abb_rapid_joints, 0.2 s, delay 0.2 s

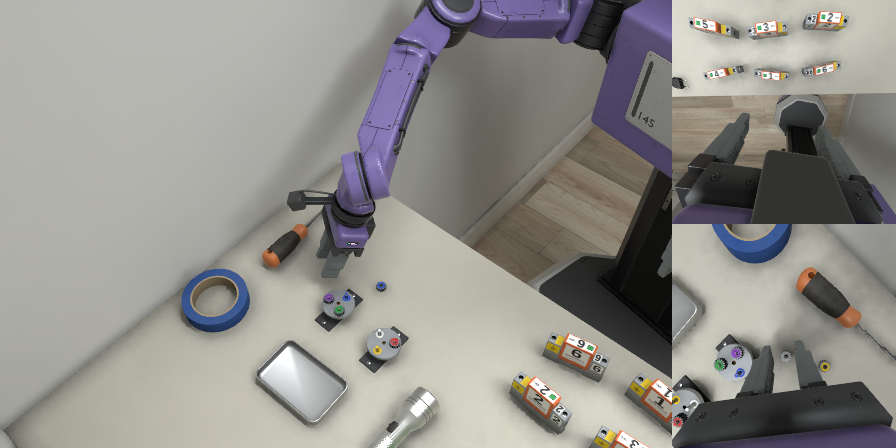R joints 107 26 59 67 -63 -77 -95, 686 -217 39, 32 -13 -94, -38 -92 0, 31. L joints 170 45 33 116 -12 -101 73, 398 231 229, 0 0 -100, 0 -100 0, 94. Torso joints 627. Camera 1011 392 985, -31 -55 -78, -83 56 -6
T_ROB_R: MoveAbsJ [106.9,25.9,59.2,67.2,-63.1,-77.2,-95.3], vmax, fine, tool0;
T_ROB_R: g_MoveTo 31.1;
T_ROB_L: MoveAbsJ [169.6,45.0,33.2,116.4,-11.9,-101.1,73.0], vmax, fine, tool0;
T_ROB_L: g_MoveTo 94.0;
Set_torso [627.3];

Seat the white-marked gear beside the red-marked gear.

T_ROB_R: MoveAbsJ [106.1,25.8,58.9,67.1,-63.6,-76.1,-95.5], vmax, fine, tool0;
